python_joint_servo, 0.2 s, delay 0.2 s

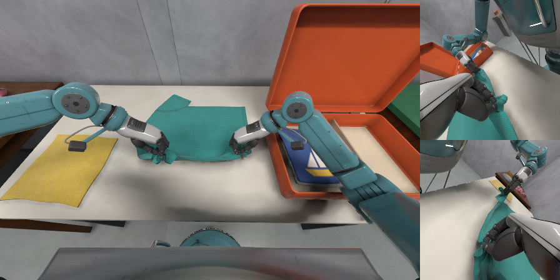R joints 45 32 -34 113 74 -89 -35, 435 -112 59, 0 0 -100, 4 100 0, 0, tips 16 44 122, 22 57 125, 4 55 123. L joints 96 64 -94 123 105 -53 -37, 403 171 104, 0 0 -100, -3 100 0, 0, tips 17 -44 122, 21 -57 125, 5 -52 122. Torso joints 227. Base. Head 0 54. Camera 174 0 491, 58 0 -81, 0 -100 0
right.servo_j([0.786, 0.563, -0.593, 1.975, 1.284, -1.546, -0.610])
right.gripper.move(0.000)
right.move_thumb(0.016, 0.044, 0.122)
right.move_index(0.022, 0.057, 0.125)
right.move_middle(0.004, 0.055, 0.123)
left.servo_j([1.684, 1.119, -1.636, 2.142, 1.839, -0.919, -0.654])
left.gripper.move(0.000)
left.move_thumb(0.017, -0.044, 0.122)
left.move_index(0.021, -0.057, 0.125)
left.move_middle(0.005, -0.052, 0.122)
torso.move(0.227)
base.move(0.000, 0.000, 0.000)
head.move(0.001, 0.951)

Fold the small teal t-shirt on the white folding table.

right.servo_j([0.857, 0.530, -0.596, 1.874, 1.301, -1.564, -0.650])
right.move_thumb(0.021, 0.077, 0.101)
right.move_index(0.019, 0.031, 0.111)
right.move_middle(0.005, 0.045, 0.118)
left.servo_j([1.733, 1.009, -1.627, 1.933, 1.944, -0.989, -0.756])
left.move_thumb(0.021, -0.076, 0.102)
left.move_index(0.019, -0.032, 0.112)
left.move_middle(0.005, -0.044, 0.118)
head.move(-0.001, 0.950)
